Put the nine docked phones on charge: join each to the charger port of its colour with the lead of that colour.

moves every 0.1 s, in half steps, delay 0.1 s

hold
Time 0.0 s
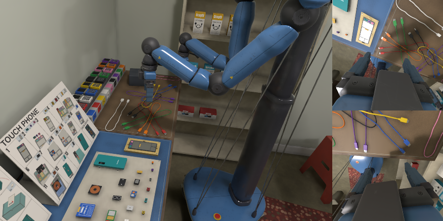C533 R538665604500600500485500599094e604624563 L492643500500600500485500599094e564610476

hold
hold
L500502500
hold
L500500500
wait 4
B501500500
B505498499
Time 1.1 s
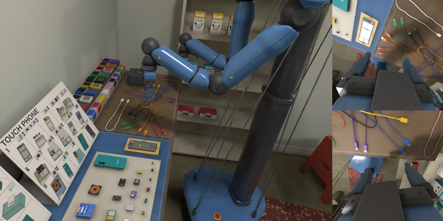C533 R538665604500600500485500599094e604624563 L492643500500600500485500599094e564609476

B511495497
B518492496
B523490495
B528488494
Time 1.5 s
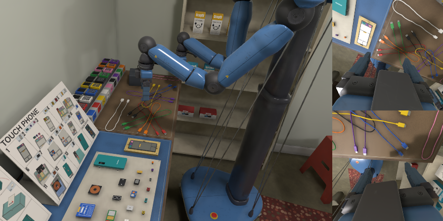C533 R533664606500600500486500599094e599624564 L486643502499600500486500599094e559610478

B531487493
B533486492
B533486492
B533486493
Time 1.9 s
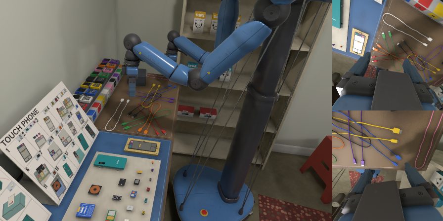C533 R519665612500600500489500599094e586624568 L470643510500600500489500599094e544610483

B531487493
B527488493
B523490494
B518493496
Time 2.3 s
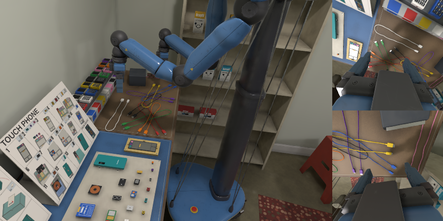C533 R507665618500600500491500600094e573624573 L456643517500600500491500600094e529609489

B512495498
B505498499
hold
hold
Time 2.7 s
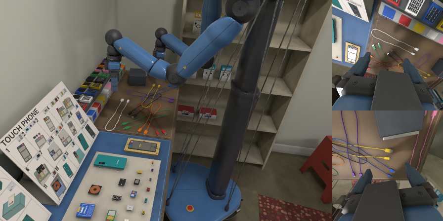C533 R503665620500600500491500600094e567624575 L451643519500600500491500600094e522609491

hold
hold
hold
hold
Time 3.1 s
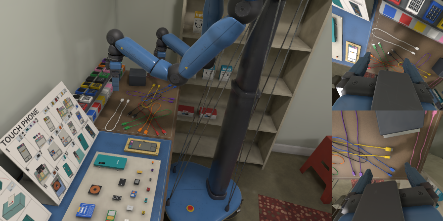C533 R504665620500600500491500600094e568624575 L452643519500600500491500600094e523609491

hold
hold
hold
R486502489500502500460 L508506508499508504460
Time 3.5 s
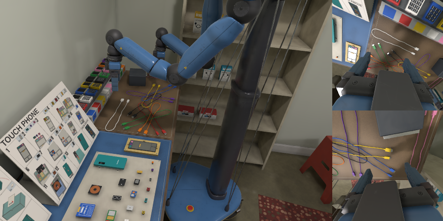C533 R504665620500600500491500600094e567624575 L452643519500600500491500600094e522609491

R466506478500504500460 L514516518500520508460
R445512463500506500460 L522528530501534513460
R428516449500510500500 L531536544502546517500
R417516440500512502500 L542548559503560521460
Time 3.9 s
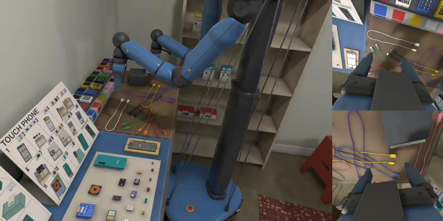C533 R494667614501600501495499600090e565624577 L456648524492600501511500599074e528612491

R416514436498512502460 L552556569509572525460
R431510441498510502460 L558560577513578525460
R448506449500508502463 L561562582517580524463
R469502464 L563562582522580521500
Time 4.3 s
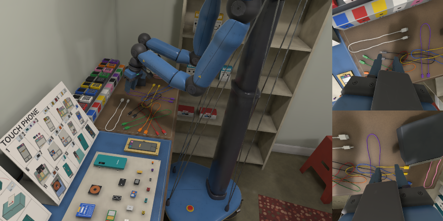C533 R478670601500600500504500600032e555624581 L467660540479596517562500578026e544620489

R485502476500502502500 L565562583525580518500
R486508472498504500500 L566558581528578512500
R478516460498506500500 L563554574527572508500
R472532453500506500500 L552544561523560505500
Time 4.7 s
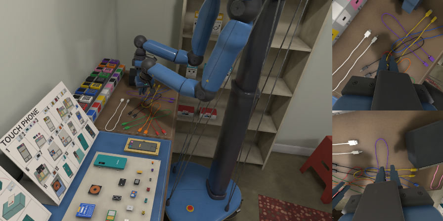C533 R473671593500600500507500600017e552624581 L482674558486588545596500529010e554623484

R470544450500506500500 L541534546518546502500
R478538462500504502500 L526522530512530501500
R489524477500502502500 L514512518508518500500
R496512489 L510506509
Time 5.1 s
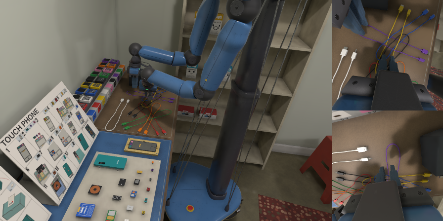C533 R468680584500600501511499599017e548624581 L490681567500582557600501498010e553622485

R499504496 L507502504
L503500503
R500500500
hold
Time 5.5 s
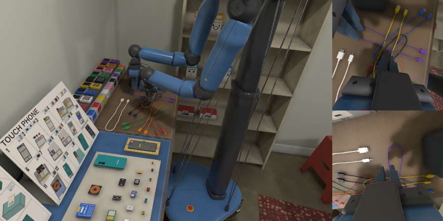C533 R468681583500600500511500599017e548624581 L491681568502581558600501496010e552622486

hold
R508518500 L505514507
R518538500 L507530514
R523550499500502500500 L509538516500502500500
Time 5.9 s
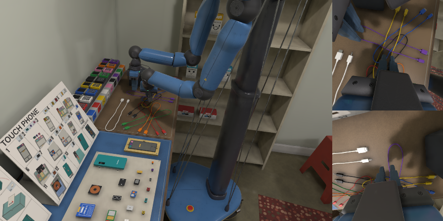C533 R469684583500600500511500599017e548624581 L491684569502581558600500496010e552622486

R520554501 L507540514
R512542501 L504532509
R504524501 L502522502
L500510500
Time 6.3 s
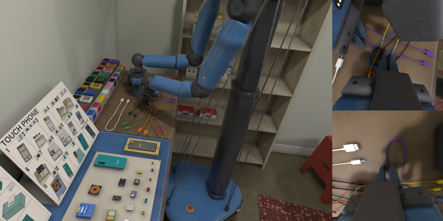C533 R472694583500600500512500599017e551624580 L493692572503581558600500495010e550621488

R500502498
hold
R500500500500500500483
hold
hold
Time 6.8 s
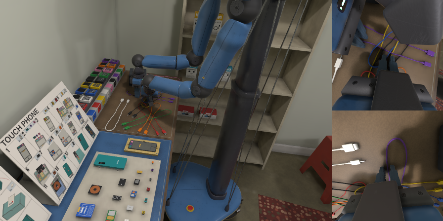C533 R472694583500600500512500599017e552624580 L493692572502581558600500495010e550621489

hold
hold
hold
hold
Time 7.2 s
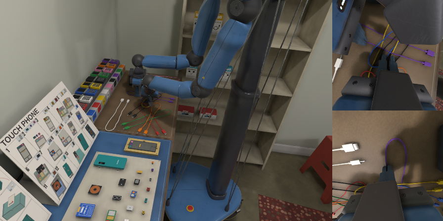C533 R472694583500600500512500599002e552624580 L493692572502581558600500495010e550621489

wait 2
R481492504
R460482505
R443474506
R433470507
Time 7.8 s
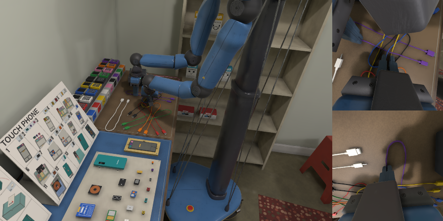C533 R468692584499600500512500599002e547624581 L493692572502581558600501495010e550621489

R428464508
R430462509
R432462509
R432460509
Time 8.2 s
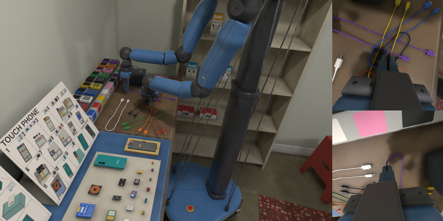C533 R453685585500600500512500599002e533620581 L493692572502581558600500495010e550621489

R433458507
R433458507
R434456510
R436458510
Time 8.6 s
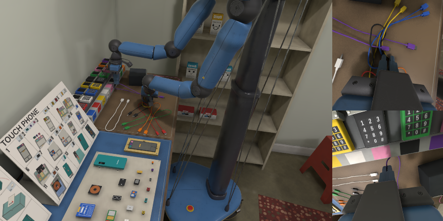C533 R438676587500600500512500599002e518614582 L492692572502581558600501495010e550621489

R447466506
R462474504
R481484504
hold
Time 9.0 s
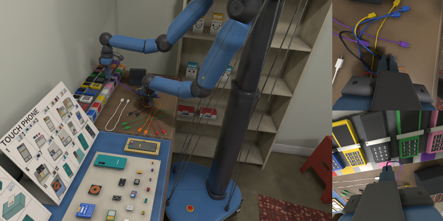C533 R427668589500600500512500599002e507607583 L492692572502581558600501496010e550621489

hold
hold
hold
hold
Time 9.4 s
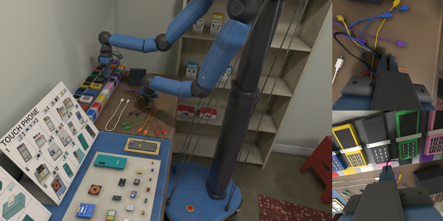C533 R426668589500600500512500599002e506607584 L492692572502581558600501496010e550621489

hold
hold
hold
hold
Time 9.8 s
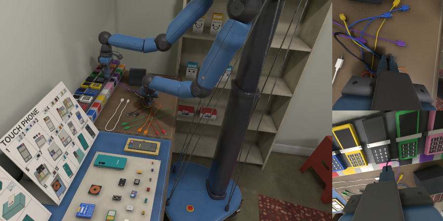C533 R426668589500600500512500599002e506607584 L492692572502581558600501496010e550621489

hold
hold
hold
hold
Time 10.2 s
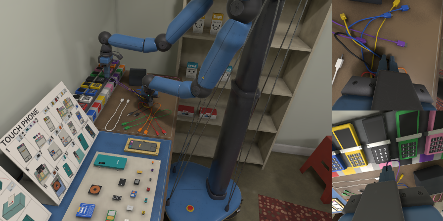C533 R426668589500600500512500599002e506607584 L492692572502581558600501496010e550621489

hold
R503490515
R505480532
R506474545
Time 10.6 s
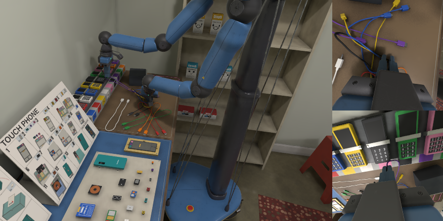C533 R426667590500600500512500599002e506607584 L492692572502581559600501496010e550621489

R509470551
R508468555
R508468555
R510470556
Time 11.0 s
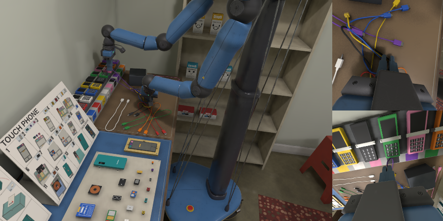C533 R428661601499600500512500599002e507607588 L492692572502581558600501496010e550621489

R510472556
R512472556
R512474556
R511474558
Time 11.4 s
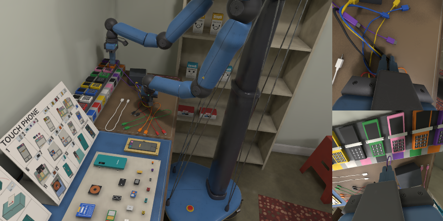C533 R431654613500600500512500599002e508607594 L492692572502581559600501496010e550621489

R513476558
R513478558
R514482556
R514484548
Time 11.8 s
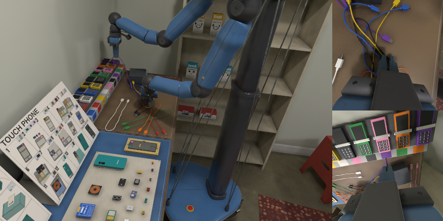C533 R434649626499600500512500599002e508606599 L492692572502581558600501496010e550621489

R510488535
R506494520
hold
hold
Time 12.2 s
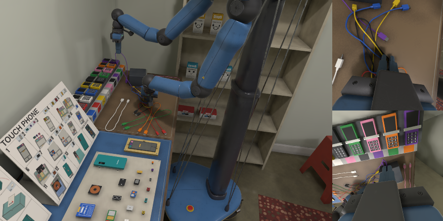C533 R436647634499600500512500599002e508605603 L492692572502581558600501496010e550621489

hold
hold
hold
hold
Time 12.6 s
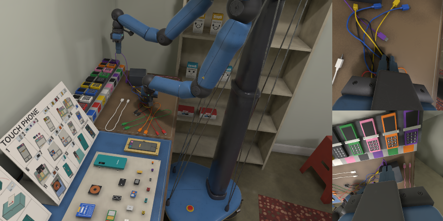C533 R436647634500600500512500599002e508605603 L492692572502581558600501496010e550621489

hold
hold
hold
hold
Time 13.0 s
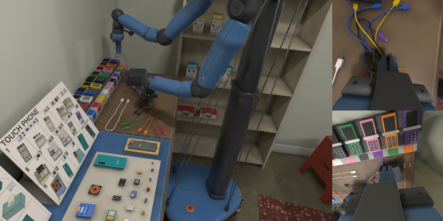C533 R436647634500600500512500599002e508605603 L492692572502581558600501496010e550621489

R501506486500492500500 L502494492
R503512470500482500500 L501482486498500500503
R505520450500468500500 L501464488498500500503
R505524431500458500500 L503454488494498499503
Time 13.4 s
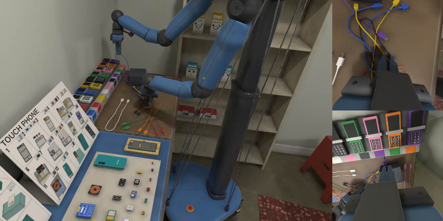C533 R437648631500600500505500600002e509606601 L492690571502581558600501496010e551622488

R508532418500450500500 L504452464475496501503
R508536410500444500500 L507454434452492502503
R509538408500442500500 L509450406434488499500
R508540410498444500500 L512448384427484498500
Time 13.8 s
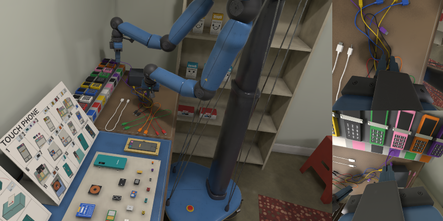C533 R438655614500600500468499595002e514611593 L493680562500591541600500499013e554622486

R506544409498450500500 L514460374444480495500
R504546409500454500500 L517476371468480497500
R504546411500458500500 L518490369484480498500
R503548413500462500500 L517496371494480499500
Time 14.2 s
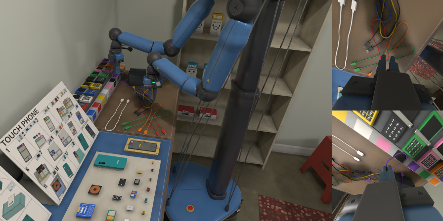C533 R439665593500600500433500574002e518614585 L496671536499600503599500513013e557623483

R501550412500464502500 L519500373498480498500
R501552414498466502500 L519500373498480500500
R501554416498466500500 L518500375498480500500
R500552418500466500500 L518500377500480500500
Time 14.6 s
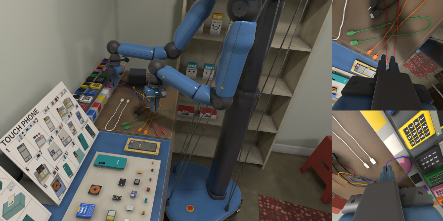C533 R440677573500600500415500552002e520615578 L500670507500600500596500528013e571625472

R499546422500468502500 L518500375500480500500
R500542428500472502500 L519500373498480500500
R500532447500478500500 L519500373498480500500
R501520467498486500500 L516500374498480500500
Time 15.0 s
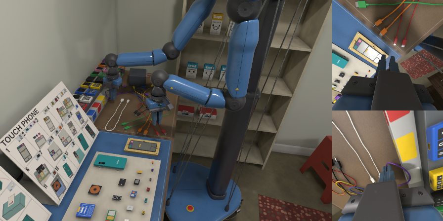C533 R440688556500600500405500530002e517613571 L504670479500600501590500543013e582624472

R501508486498494500500 L516500374498480500500
R499502496 L518500375498482500500
L518500375498482500500
L517500373498480500500
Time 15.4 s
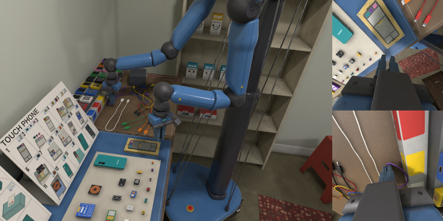C533 R440690551500600500403500523002e515612569 L507670452500600501583499556013e582624477

R500498500 L517500373498480500500
L516500374498480500500
L515500378498480500500
L515498391498482500500
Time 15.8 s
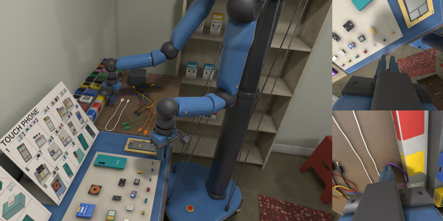C533 R440690551500600500403500524002e515612570 L511670424500600501573499568013e571625474

L512498419498488500500
L508500448498492500500
L504500474
hold
